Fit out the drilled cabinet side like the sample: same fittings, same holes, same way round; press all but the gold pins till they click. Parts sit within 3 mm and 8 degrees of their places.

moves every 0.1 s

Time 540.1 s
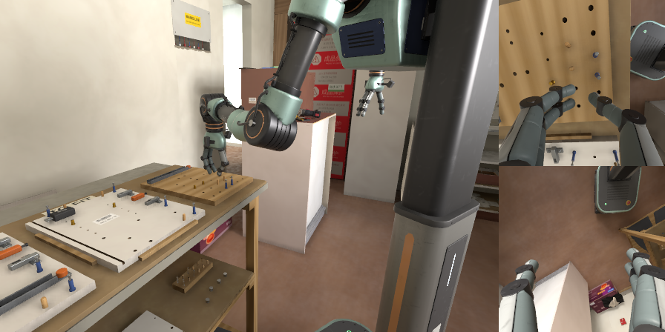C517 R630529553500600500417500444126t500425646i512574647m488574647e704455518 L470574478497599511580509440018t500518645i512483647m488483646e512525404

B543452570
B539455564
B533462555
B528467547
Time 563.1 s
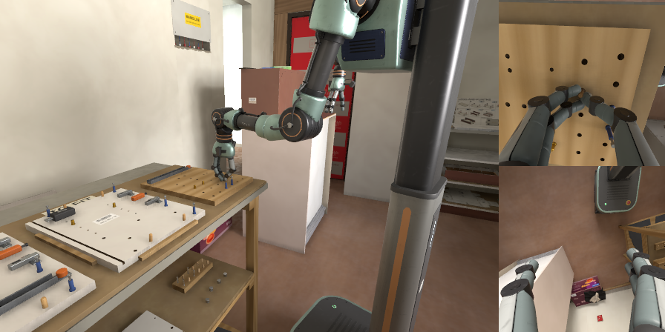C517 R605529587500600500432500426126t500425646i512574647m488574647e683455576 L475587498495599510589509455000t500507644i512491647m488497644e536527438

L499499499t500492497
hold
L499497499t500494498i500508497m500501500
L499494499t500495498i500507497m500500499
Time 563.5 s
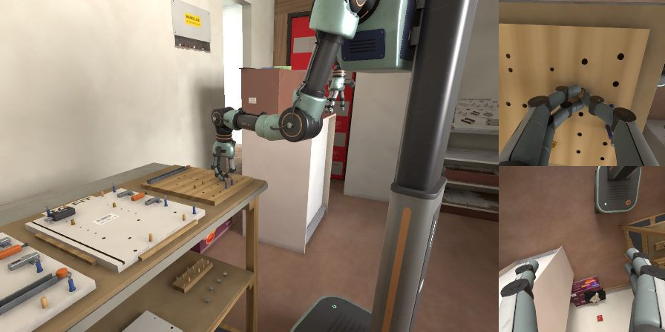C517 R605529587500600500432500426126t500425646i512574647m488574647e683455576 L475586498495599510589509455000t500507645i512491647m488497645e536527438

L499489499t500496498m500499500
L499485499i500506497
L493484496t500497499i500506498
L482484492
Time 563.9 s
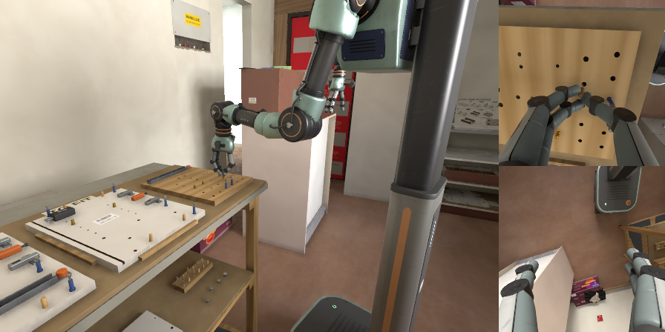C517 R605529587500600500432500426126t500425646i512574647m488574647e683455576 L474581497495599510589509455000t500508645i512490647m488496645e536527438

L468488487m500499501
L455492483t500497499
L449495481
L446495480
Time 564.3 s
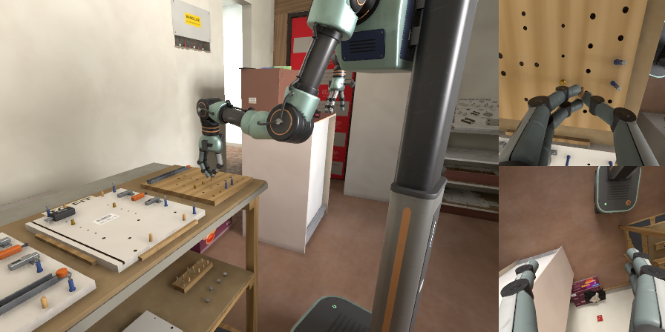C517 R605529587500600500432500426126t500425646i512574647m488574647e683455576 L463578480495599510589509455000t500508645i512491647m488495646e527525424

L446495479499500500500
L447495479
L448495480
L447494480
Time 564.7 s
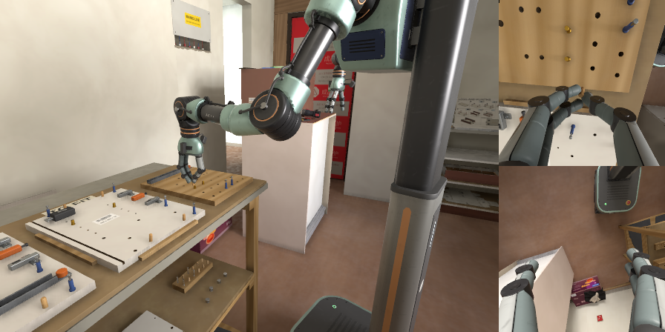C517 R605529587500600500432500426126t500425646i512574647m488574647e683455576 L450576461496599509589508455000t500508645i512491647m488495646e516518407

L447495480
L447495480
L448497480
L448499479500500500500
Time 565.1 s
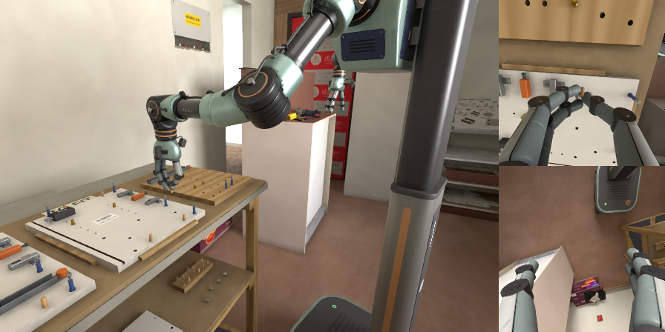C517 R605529587500600500432500426126t500425646i512574647m488574647e683455576 L438574441496599509589508454000t500508645i512491647m488495646e508508394

L449504480
L450508481
L455510483
L461509484
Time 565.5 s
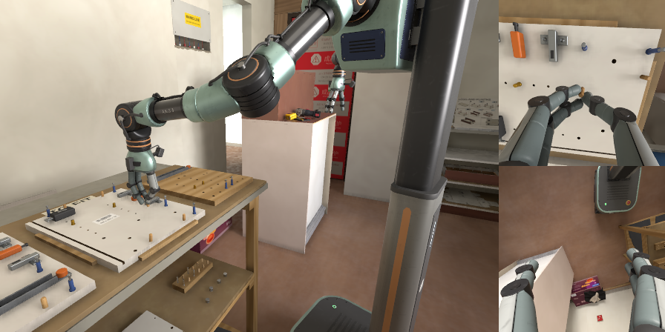C517 R605529587500600500432500426126t500425646i512574647m488574647e683455576 L426578423496599510589508455000t500508645i512491647m488495646e502502392

L472508489
L482506492
L491504495
hold
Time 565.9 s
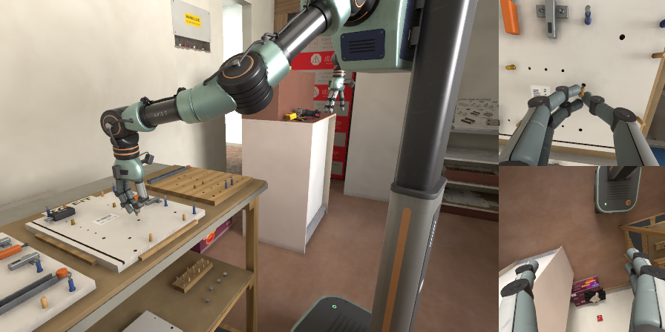C517 R605529587500600500432500426126t500425646i512574647m488574647e683455576 L422581416496599510589508455000t500508645i512491647m488495646e499500394

L500500499
hold
hold
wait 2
L502499500
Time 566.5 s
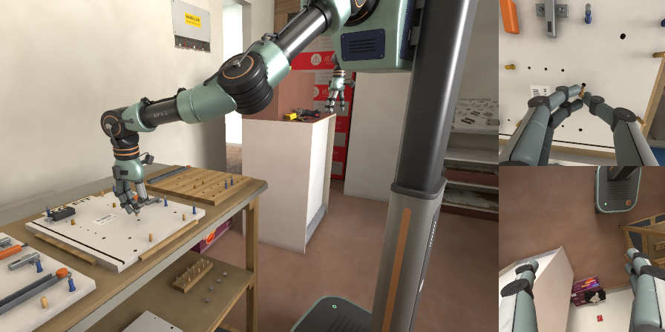C517 R605529587500600500432500426126t500425646i512574647m488574647e683455576 L422581417496599509589508455000t500508645i512491647m488495646e499501394

hold
hold
hold
L500502498500500498500
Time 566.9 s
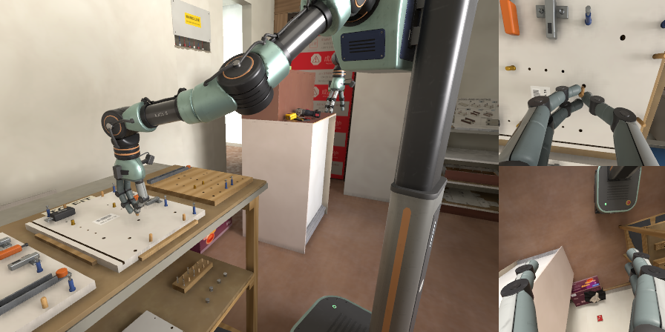C517 R605529587500600500432500426126t500425646i512574647m488574647e683455576 L422581417496599509589508454000t500508645i512491647m488495646e499501394

L500506498500500496500
L500507499
L501506499
hold
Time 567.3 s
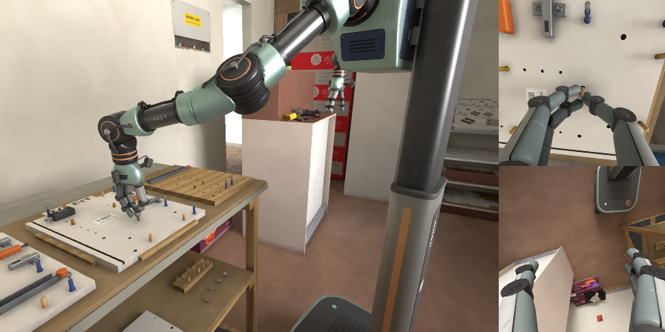C517 R605529587500600500432500426126t500425646i512574647m488574647e683455576 L422583417499599512589506455000t500508645i512491647m488495646e498501398

L501500498501501500500
hold
L500499499500500500500
hold
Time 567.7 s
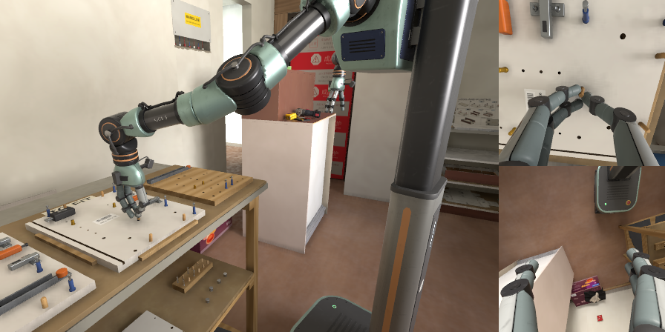C517 R605529587500600500432500426126t500425646i512574647m488574647e683455576 L423584417499599512589507454000t500508645i512491647m488495646e498501397

hold
L500501499
L500502499
hold
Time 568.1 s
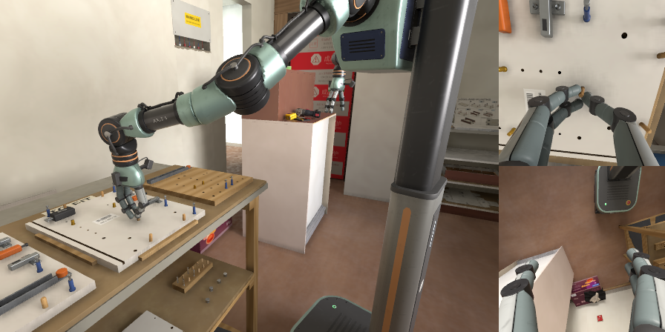C517 R605529587500600500432500426126t500425646i512574647m488574647e683455576 L422585417499599512589506454000t500508645i512491647m488495646e498501398

L501500499
hold
hold
Lt500498499i500504498
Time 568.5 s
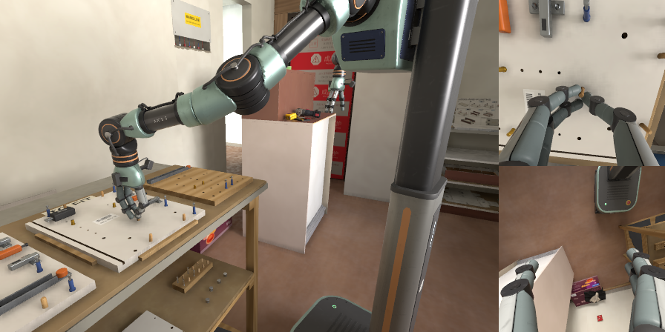C517 R605529587500600500432500426126t500425646i512574647m488574647e683455576 L422585417499599512589507454000t500508645i512491647m488495646e498501398

Lt500499500i500501500
Lt500501500i500499500m500499500
Lt500502500i500498500m500497500
Lt500504500i500497500m500496500
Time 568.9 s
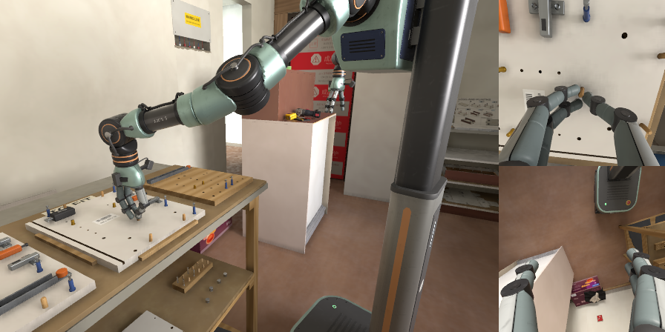C517 R605529587500600500432500426126t500425646i512574647m488574647e683455576 L422585417499599512589506454001t500509646i512489647m488494646e498501398

Lt500505500i500496500m500495500
Lt500507500i500494500m500492501
Li500496500
Lm500495501
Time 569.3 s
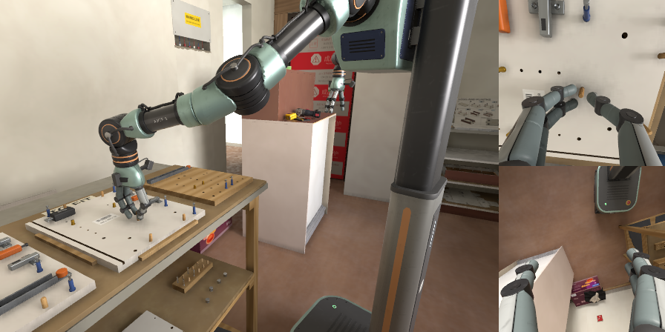C517 R605529587500600500432500426126t500425646i512574647m488574647e683455576 L422585417499599512589506454014t500517646i512484647m488486646e498501398

hold
Li500500499m500498500
L500498499
L500496499
L500491499498500501500
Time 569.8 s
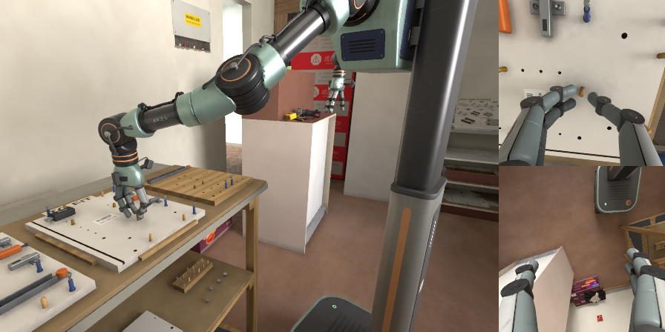C517 R605529587500600500432500426126t500425646i512574647m488574647e683455576 L422584417499599512589506454016t500517646i512484646m488484646e498501398

L501487499496500503500
L501485500494500504500
L501487500492500505500
L501492500
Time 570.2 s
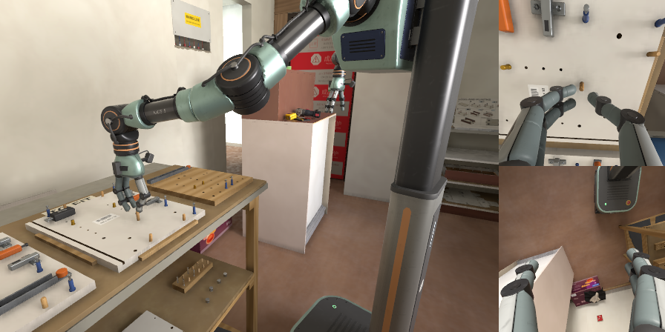C517 R605529587500600500432500426126t500425646i512574647m488574647e683455576 L422579417500600501589501454016t500517646i512484646m488484646e498501398

hold
L500499499
L500499499500500500500
hold
L500499500
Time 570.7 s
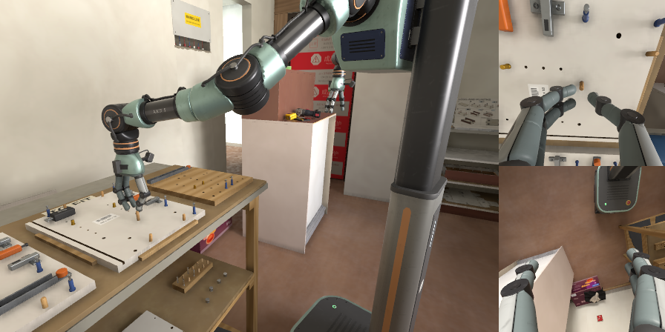C517 R605529587500600500432500426126t500425646i512574647m488574647e683455576 L422579417500600500589500454016t500517646i512484646m488484646e498501399

L500499505
L500500510
L500501512
L499501509
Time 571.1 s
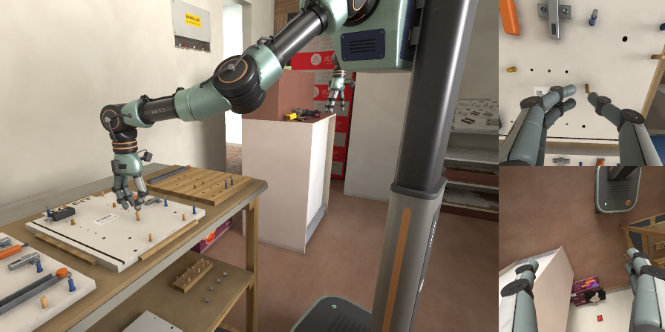C517 R605529587500600500432500426126t500425646i512574647m488574647e683455576 L420579419500600500589500454016t500517646i512484646m488484646e495501403

L499502505
L500503500
L501504498
L501505496
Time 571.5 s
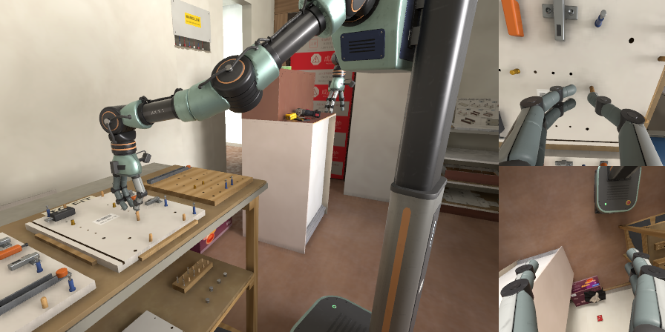C517 R605529587500600500432500426126t500425646i512574647m488574647e683455576 L419580420500600500589500454016t500517645i512484646m488484646e494501406

L502509496
L502513496
L502515496
L501518495
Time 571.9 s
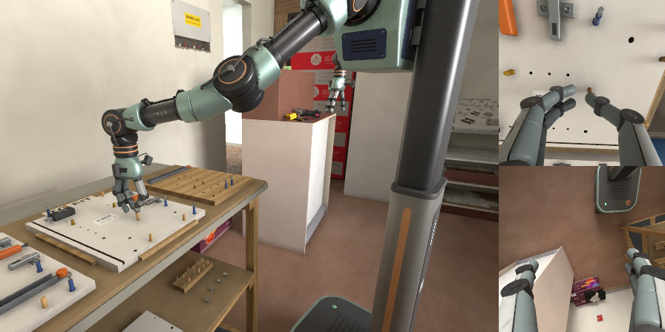C517 R606529587500600500432500426126t500425646i512574647m488574647e683455576 L420582420500600500589500454013t500513643i512484646m488484646e494501407

L501517494t500507503
L501514494t500510505
L501511495t500511506
Lt500513506
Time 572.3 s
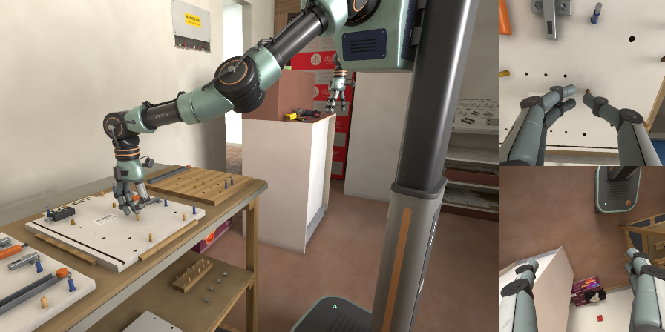C517 R606529587500600500432500426126t500425646i512574647m488574647e683455576 L421584420499600500589501454009t500510642i512484646m488484646e495502407

Lt500515507
Lt500516507
Lt500518507
L501508495t500524506i500495500m500495500
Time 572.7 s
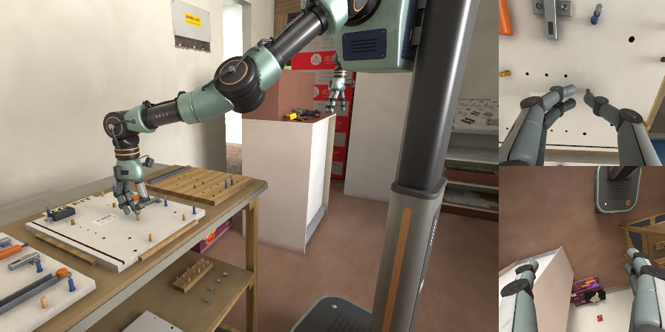C517 R606529587500600500432500426126t500425646i512574647m488574647e683455576 L420583420499600500589501454011t500512643i512484646m488484646e495502407

L502498495t500525505
L508490496t500525504
L519483503t500502499
L535484504501500500500t500490498
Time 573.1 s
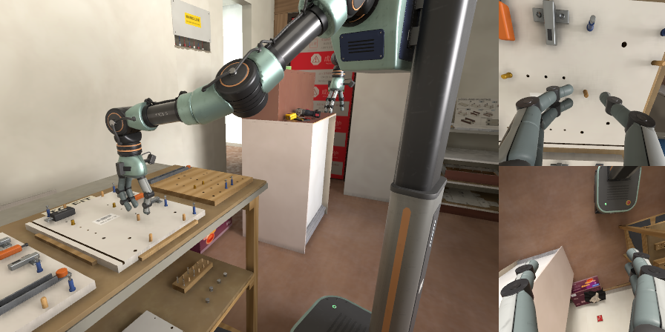C517 R605529587500600500432500426126t500425646i512574647m488574647e683455576 L423580422500600500589500454039t500536648i512479646m488479646e498503401

L549489507502500499500t500487497
L556493509502500499500
L558496510502500499500t500496499
L557497510502500499500
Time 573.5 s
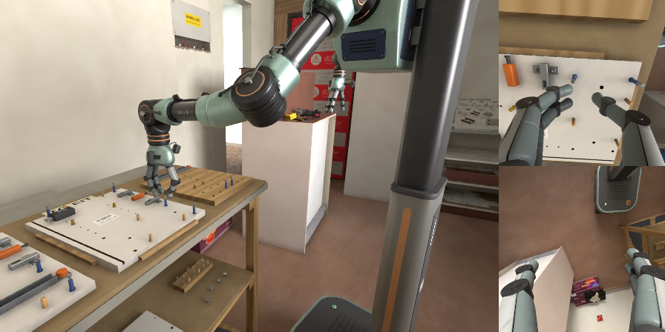C517 R606529587500600500432500426126t500425646i512574647m488574647e683455576 L439577438499600502589502454027t500523645i512479646m488479647e507509396

L556498510503500499500
L557499510503500499500
L557499509502500499500
L557499509502500499500
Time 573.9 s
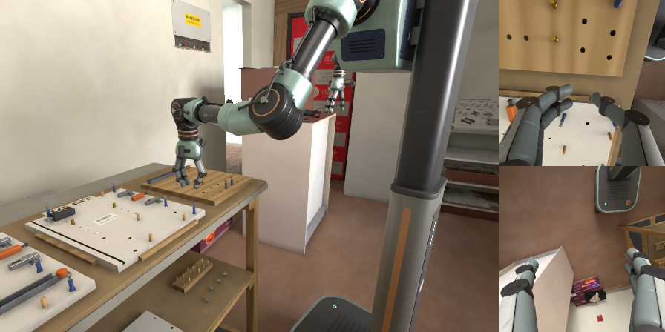C517 R605529587500600500432500426126t500425646i512574647m488574647e683455576 L455577456497600506589505454026t500522645i512479646m488479647e517517401

L557500509502500499500
L557499510502500499500
L557499510502500499500
L553499509502501499500
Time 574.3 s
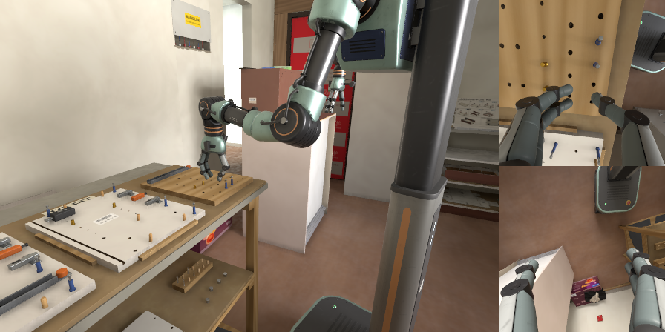C517 R605529587500600500432500426126t500425646i512574647m488574647e683455576 L469577472496600508589507454026t500522645i512479646m488479647e531526414

L546500507
L536500506501500500500
L524502503
L514503501
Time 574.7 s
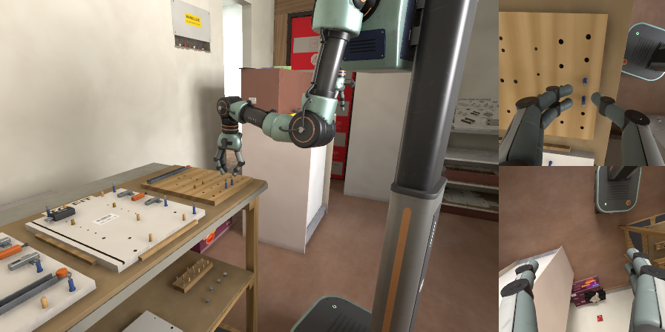C517 R606529587500600500432500426126t500425646i512574647m488574647e683455576 L482577486495599510588509454026t500522645i512479646m488479647e542529426

L505502500
hold
hold
hold
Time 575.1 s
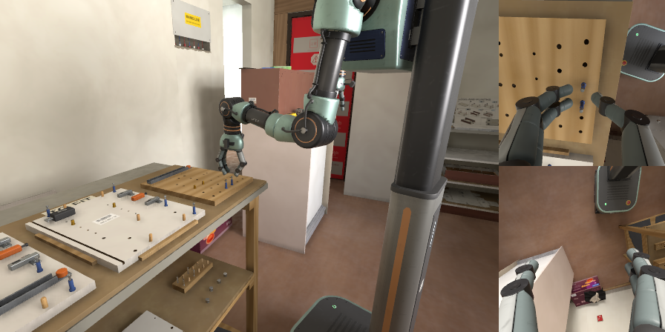C517 R605529587500600500432500426126t500425646i512574647m488574647e683455576 L483578487495599510588509454026t500522645i512479646m488479647e544529427

hold
hold
L498500498
hold
hold
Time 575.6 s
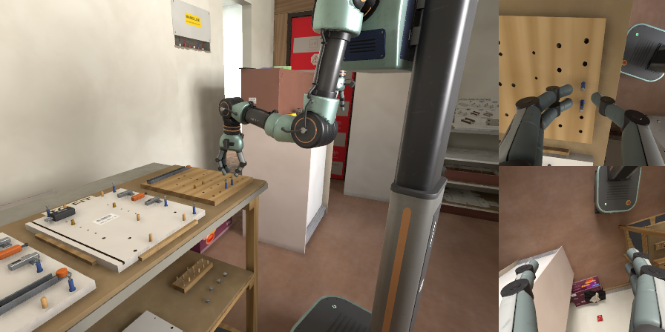C517 R605529587500600500432500426126t500425646i512574647m488574647e683455576 L483578487495599510588509454026t500522645i512479646m488479647e543529427

L499500499
hold
Lt500498500i500502500m500502500
L499507499t500495500i500504500m500505500
L499516499
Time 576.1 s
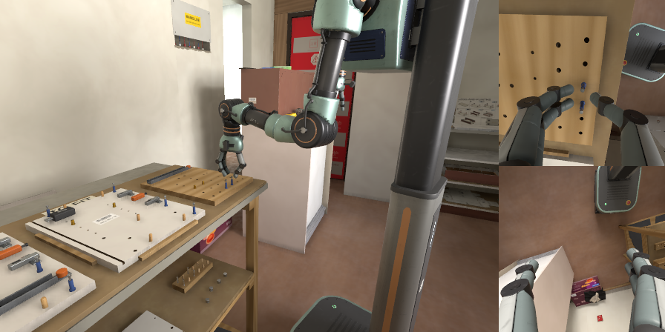C517 R605529587500600500432500426126t500425646i512574647m488574647e683455576 L483580487495599510588508454021t500520645i512481646m488482647e543529427

L500520499t500495500i500504500m500505500
L500518499t500495500i500504500m500505500
L500512499t500495500i500504500m500505500
L499505499t500495500i500504500m500505500
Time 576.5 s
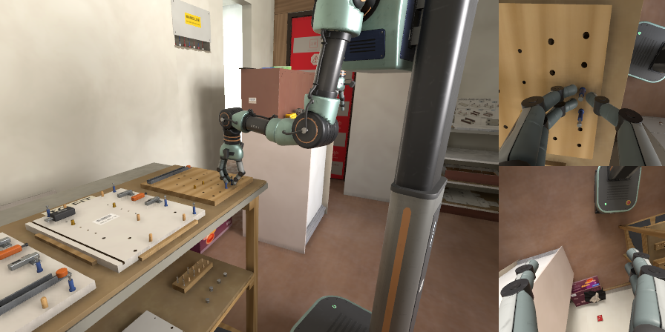C517 R605529587500600500432500426126t500425646i512574647m488574647e683455576 L483586487496599510588508454010t500514645i512485646m488487647e544529427

L499502499t500495500i500504500m500505500
L499500499t500495500i500504500m500505500
Lt500495500i500504500m500505500
Lt500495500i500504500m500505500
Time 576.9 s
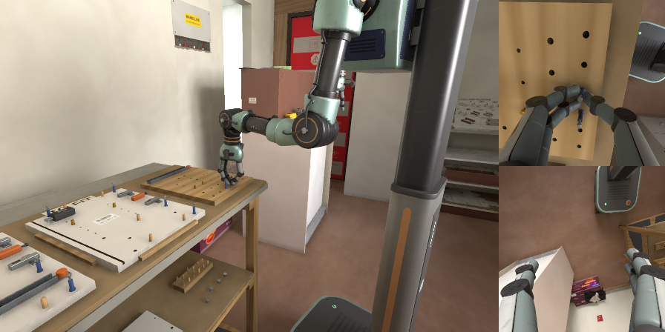C517 R605529587500600500432500426126t500425646i512574647m488574647e683455576 L483587487495599510588509454000t500508646i512489647m488493647e544529427

Lt500499500i500500501m500502500
Lt500497499i500502499m500502499
Lt500495497i500505497m500503498
L499497499t500492496i500507496m500505497
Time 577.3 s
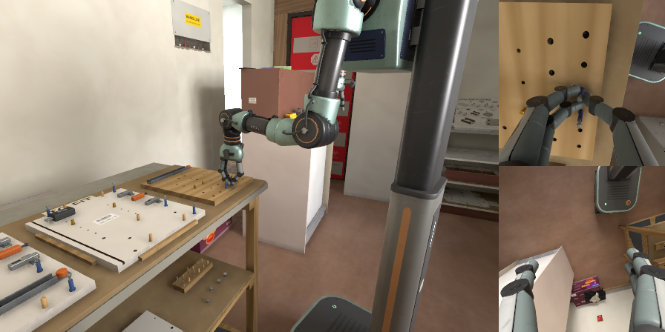C517 R605529587500600500432500426126t500425646i512574647m488574647e683455576 L483587487495599510588509454000t500507645i512490646m488496646e544529427

L499493499t500493496
L500488499t500493497i500508498
L499484498
L493479495m500503499
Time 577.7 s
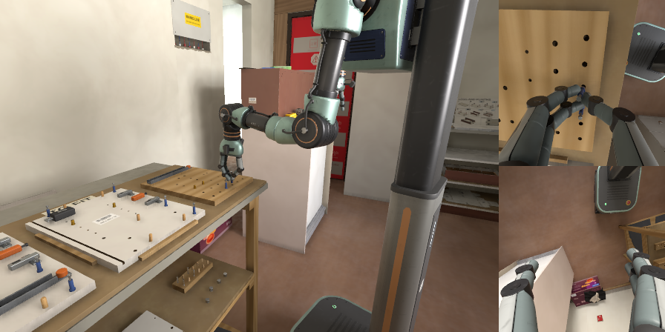C517 R605529587500600500432500426126t500425646i512574647m488574647e683455576 L483581486495599510588509454000t500506645i512490647m488497645e544529427

L484476490i500508497
L473479485
L465484480
L456491476501500500500
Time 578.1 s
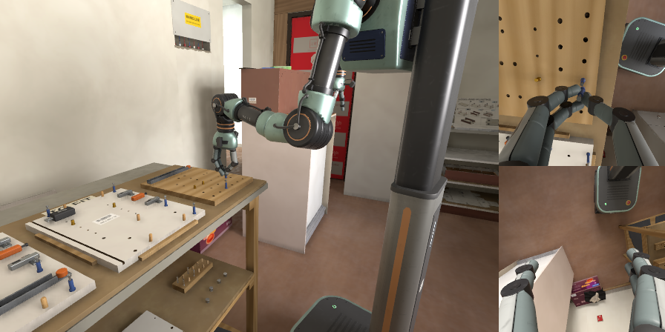C517 R605529587500600500432500426126t500425646i512574647m488574647e683455576 L478574477495599510588509454000t500506645i512490647m488497645e537527415

L453497474
L451500472
L451500472
L450500471
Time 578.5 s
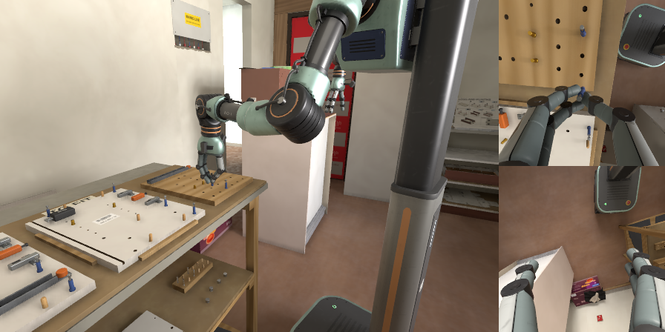C517 R605529587500600500432500426126t500425646i512574647m488574647e683455576 L469574456495599510588510454000t500506645i512490647m488497645e525516390

L451500472501500500500
L451501472
L450500472
L451501472
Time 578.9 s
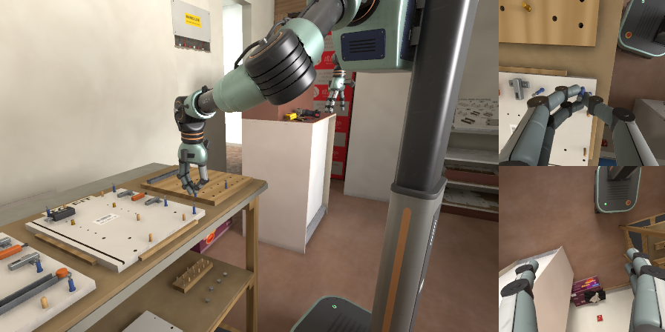C517 R605529587500600500432500426126t500425646i512574647m488574647e683455576 L458574432494599511588510454000t500506645i512490647m488497645e514494371

L452502472
L452502472501500500500
L452502473
L450503472
